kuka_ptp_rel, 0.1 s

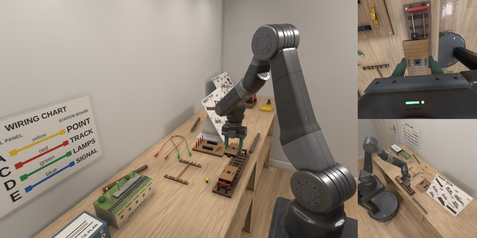R joints 33 36 96 0 48 58, 396 -300 115, -1 1 -100, -100 3 1, 57. Torso joints 479. Base. Camera 149 589 651, 49 -79 -38, -86 -51 -6

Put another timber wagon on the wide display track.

PTP_REL {A1 1.94, A2 1.95, A3 -0.92, A4 -0.04, A5 -0.89, A6 -2.76}
GRIP(47.4)
